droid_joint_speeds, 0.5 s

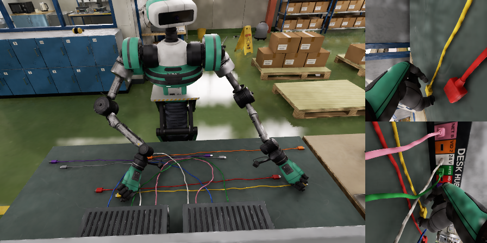R joints 42 32 -70 82 -8 -76 40, 542 -243 12, 10 -70 -71, 99 14 0, 21, tips 13 22 125, 15 72 125, 7 44 74, -10 40 66, -22 39 59. L joints 16 36 -11 69 -14 -46 8, 524 560 12, -3 72 -69, -100 -4 0, 21, tips 14 -22 124, 15 -72 126, 6 -43 74, -10 -40 66, -21 -39 60. Torso joints 337. Base. Camera 1079 38 795, -81 0 -59, 2 100 -3

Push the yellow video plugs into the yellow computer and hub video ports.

[0.00, 0.00, 0.01, 0.01, 0.01, -0.01, 0.00, 0.91, -0.001, 0.016, 0.000, -0.001, -0.013, 0.000, 0.000, 0.000, 0.000, 0.000, 0.000, 0.000, 0.000, 0.000, 0.000, -0.02, 0.04, 0.00, 0.04, 0.07, 0.03, -0.05, 0.92, 0.000, -0.011, 0.000, 0.002, 0.020, 0.000, 0.000, 0.000, 0.000, 0.000, 0.000, 0.000, 0.000, 0.000, 0.000, 0.000, 0.000, 0.000, 0.000]
